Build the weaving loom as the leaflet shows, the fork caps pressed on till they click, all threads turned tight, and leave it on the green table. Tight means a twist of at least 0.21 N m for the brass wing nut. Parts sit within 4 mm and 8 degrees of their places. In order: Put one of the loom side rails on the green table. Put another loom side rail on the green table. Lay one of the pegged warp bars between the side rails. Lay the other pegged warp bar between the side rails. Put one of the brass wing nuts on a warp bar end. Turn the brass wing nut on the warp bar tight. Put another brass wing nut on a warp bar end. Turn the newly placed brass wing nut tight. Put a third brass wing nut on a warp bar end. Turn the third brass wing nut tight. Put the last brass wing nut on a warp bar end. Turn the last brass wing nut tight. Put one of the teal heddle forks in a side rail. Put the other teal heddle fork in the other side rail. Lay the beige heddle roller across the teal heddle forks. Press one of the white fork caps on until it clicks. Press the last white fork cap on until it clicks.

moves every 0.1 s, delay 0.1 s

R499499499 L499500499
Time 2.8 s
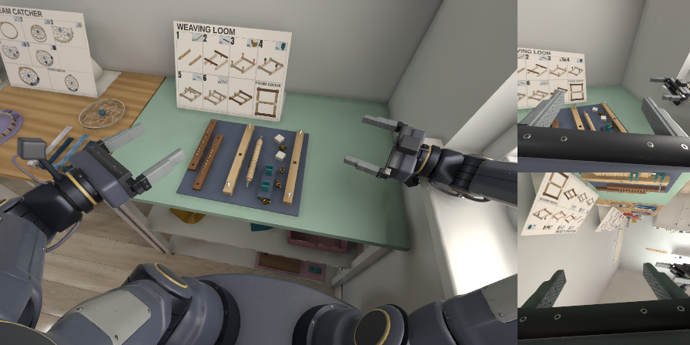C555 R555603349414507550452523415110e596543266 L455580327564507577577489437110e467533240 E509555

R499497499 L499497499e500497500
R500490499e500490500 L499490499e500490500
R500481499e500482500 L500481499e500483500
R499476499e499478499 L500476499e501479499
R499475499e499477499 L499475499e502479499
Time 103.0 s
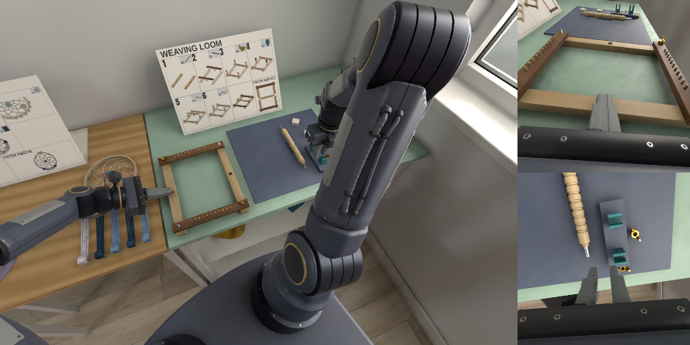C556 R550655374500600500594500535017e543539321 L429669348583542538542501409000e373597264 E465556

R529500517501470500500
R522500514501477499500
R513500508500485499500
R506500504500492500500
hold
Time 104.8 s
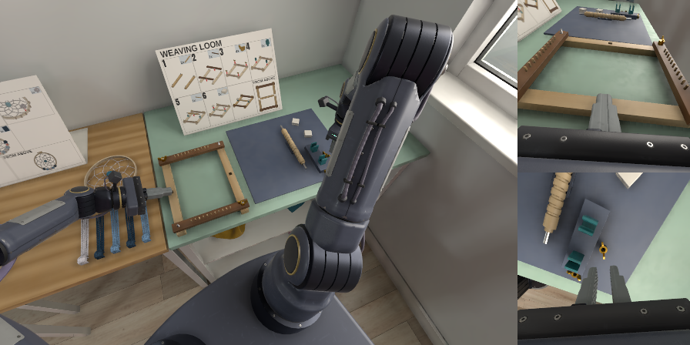C556 R563662383500600500564500577015e548547330 L429669348583542538542500409000e373597264 E465556

R500524501
R499520500
R498514499
R499508499
hold
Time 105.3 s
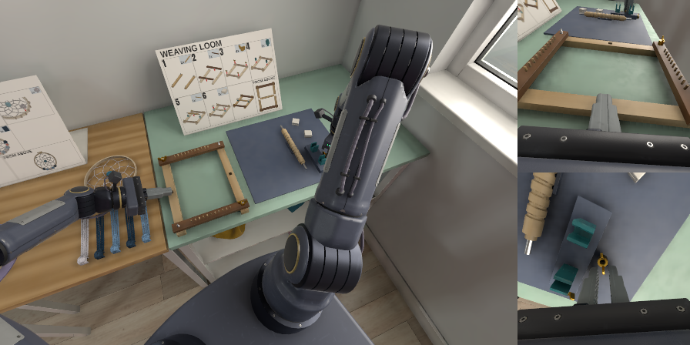C556 R563673384501600500564500577014e548553337 L429669348583542538542500409000e372597264 E465556

hold
R500499500500500500486
hold
hold
R499499499
hold
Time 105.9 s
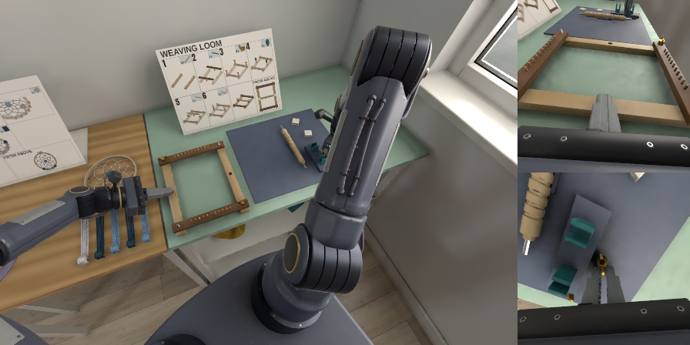C556 R563673384500600500564500577003e548553337 L429669348583542538542500409000e372597264 E465556

hold
hold
hold
R499492500
R499483500
R499469499500499500500
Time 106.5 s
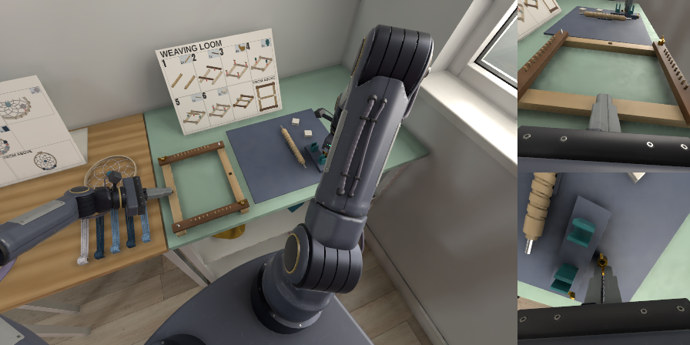C556 R563670384500600500564500577002e548551335 L429669348583542538542500409000e372597264 E465556

R496459500500498500500
R482462502500494500500
R466471504500490500500
R454485506500486500500
R448495507500484500500
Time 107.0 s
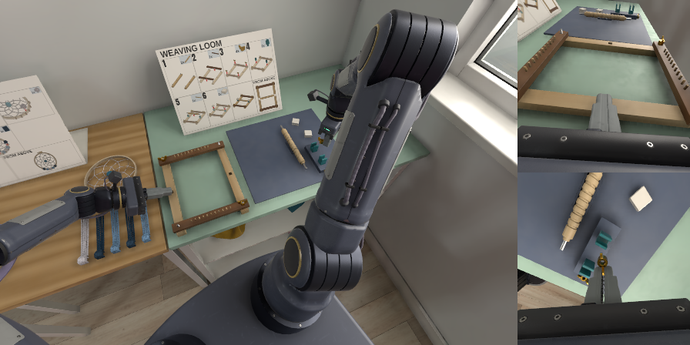C556 R551653386500600501552499585002e545543327 L429669348583542538542501409000e373597264 E465556

R446500508500483500500
R447500508500483500500
R445499508500483500500
R446499507500484500500
R446500507500483500500
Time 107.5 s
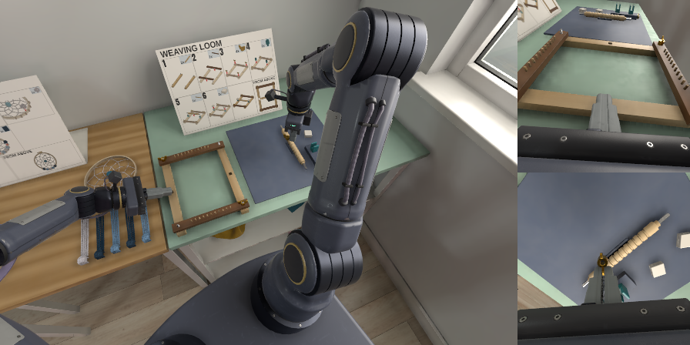C556 R525653389501600500526499596002e538544330 L429669348583542538542500409000e373597264 E465556

R446500507500483501500
R447499507500483501500
R448499507500483500500
R448500507501484500500
R446500507501483500500e471512511
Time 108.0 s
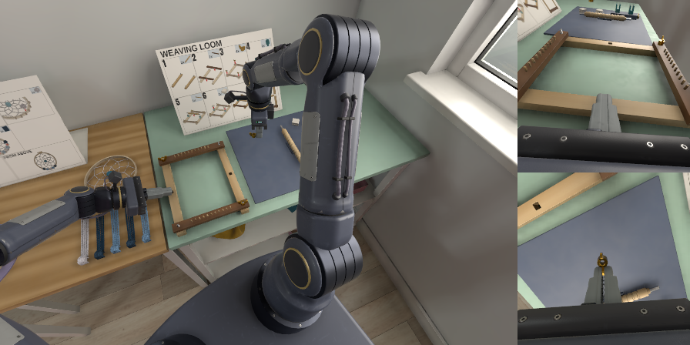C556 R494653394500600500492500600002e525550337 L429669348583541538542500409000e373597264 E465556

R446500507500483500500
R448502507500484500500
R457510506500486501500
R467517504501489501500
R481519503501494500500
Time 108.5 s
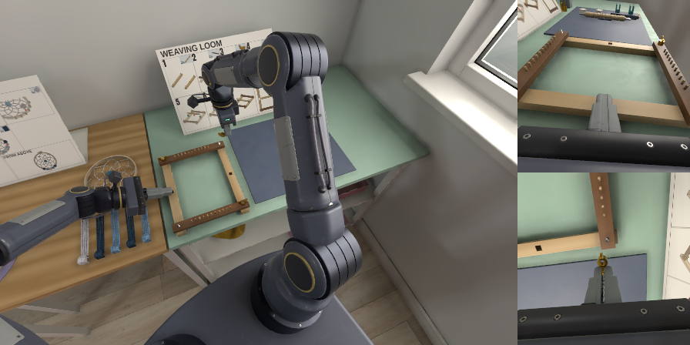C556 R469657397500600500465500594002e511559344 L429669348583541538542500409000e373597264 E465556

R493515501
R499509500
hold
hold
hold
R501504499499500500500
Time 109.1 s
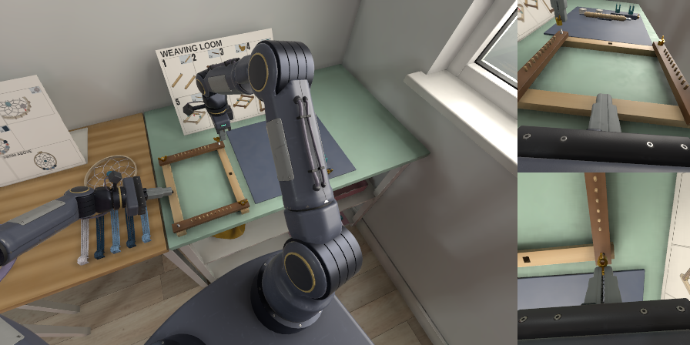C556 R467662398500600501463499593002e508561345 L429669348583541538542500409000e373597264 E465556

R502508498
R501510499
R501509499
R500506500
hold
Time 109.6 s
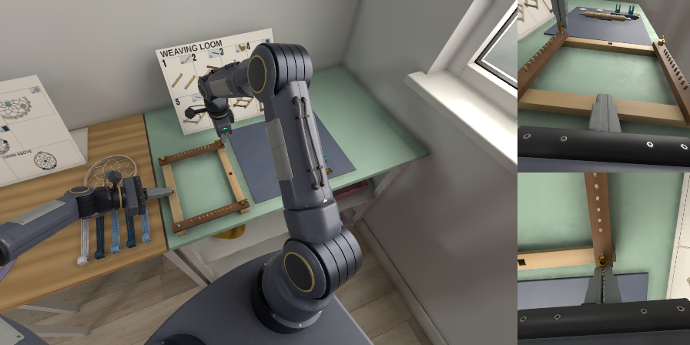C556 R467666397500600500463500593002e508563347 L430669348583541538542500409000e373597264 E465556

hold
hold
R501500498500500500524
hold
hold
hold
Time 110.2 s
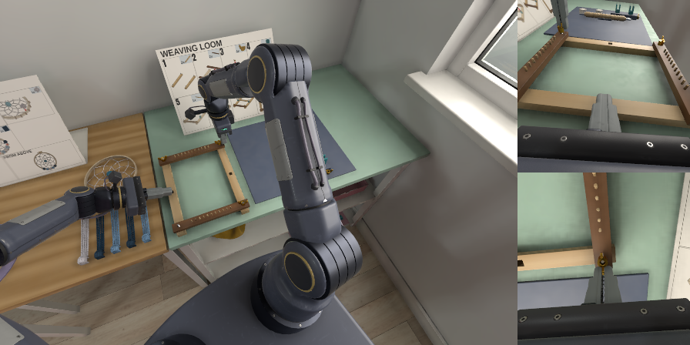C556 R467666398500600501464500593002e508563347 L430669347583541538542500409000e373597263 E465556

R500499499
hold
R497499499
R494500498
R491501497
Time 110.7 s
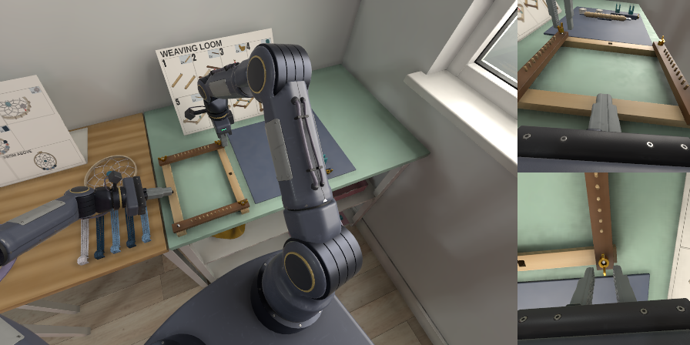C556 R467666397500600500464500593026e508563347 L429669348583541538542500409000e373597264 E465556

R490501496
R491500496
hold
hold
R500500500500500500474
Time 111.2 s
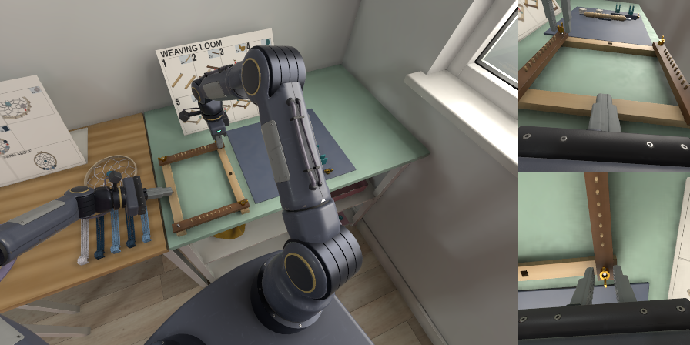C556 R463666396500600500463500593026e505564346 L429669348583541538542500409000e373597264 E465556

hold
R500499500
hold
hold
hold
R500500499500503500500
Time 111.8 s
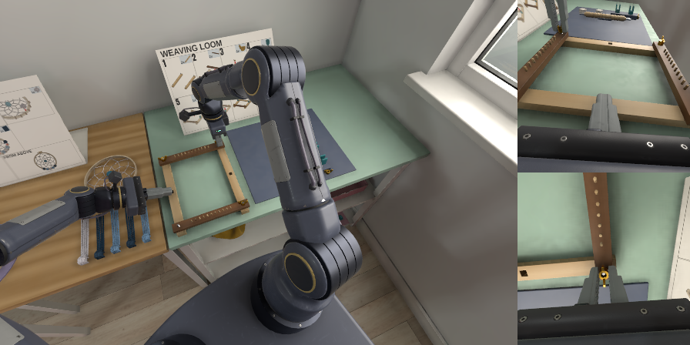C556 R463666396500600500463500593013e505564346 L430669348583541538542500409000e373597263 E465556

R500500499500523500500
R500500499500544500500
R500500499500554500500
R500500499500555500500
R500500499500556500500
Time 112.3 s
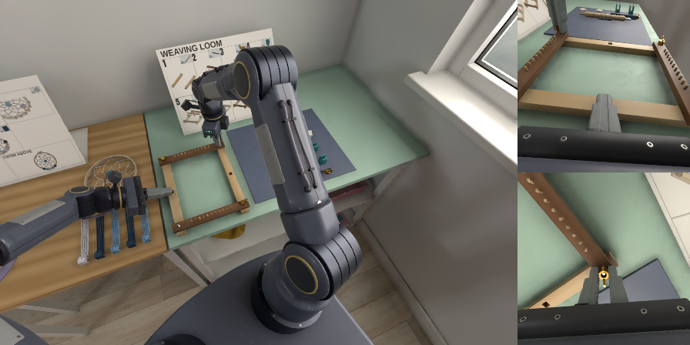C556 R463666396500600500526500597013e502563344 L430669348583541538542500409000e373597264 E465556

R500500499500556500500
R500500499500556500500
R500500499500556500500
R500500499500555500500
R500500499500552500500
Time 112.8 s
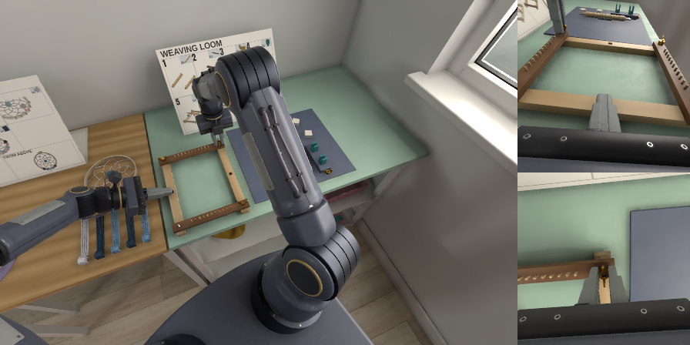C556 R463666396500600500599500517013e493563339 L430669348583541538542500409000e373597264 E465556

R500500499500533500500
R500500499500512500500
hold
R500500499500500500500
hold
R500500499500500500521
hold
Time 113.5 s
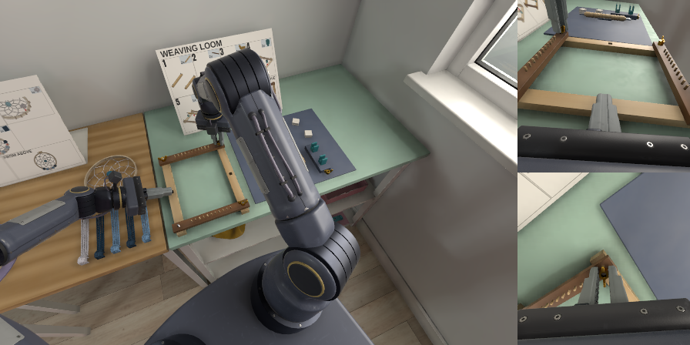C556 R463666396500600500599500487013e491563338 L430669348583541538542500409000e373597264 E465556

hold
hold
hold
hold
R501499500
R502495500
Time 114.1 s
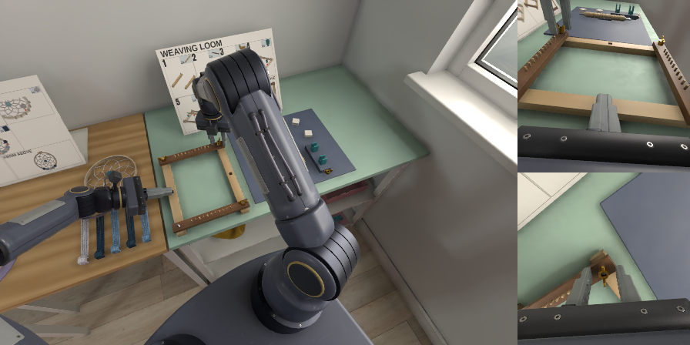C556 R463666396500600500599500487034e491563338 L430669348583541538542500409000e373597264 E465556

R504491501e500495496
R506493508
R507498514
R512501513
R516500507
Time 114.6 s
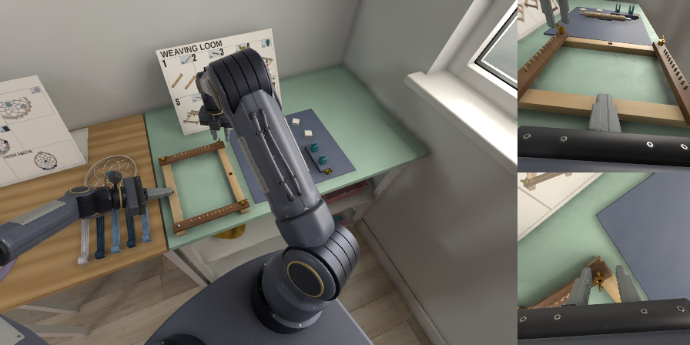C556 R467664400500600499599500487034e492563340 L430669348583541538542500409000e373597264 E465556

R518499499
R518500492
R513500485
R505499480
R498499478
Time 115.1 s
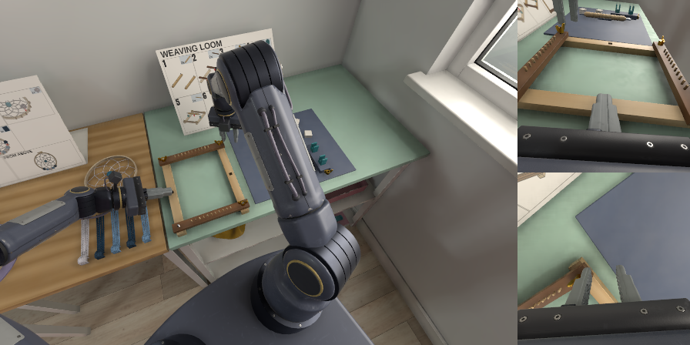C556 R473664397500600500599500487034e496560338 L429669348583541538542500409000e373597264 E465556

R493500479
R488500486
R483500493
R481500500
R482500507
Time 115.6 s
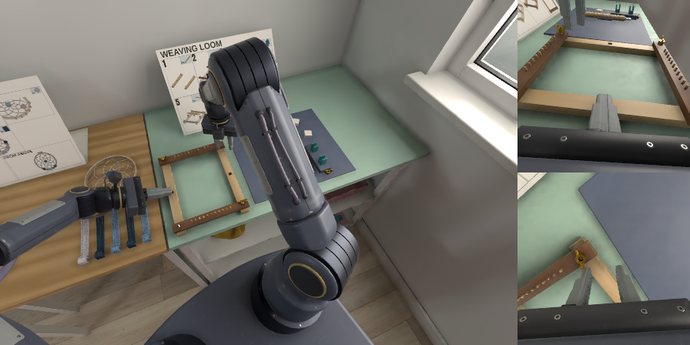C556 R467664390500600500599500487033e492557334 L429669348583541538542500409000e373597264 E465556

R488500514
R494500519
R503500522
R508500521
R513500515
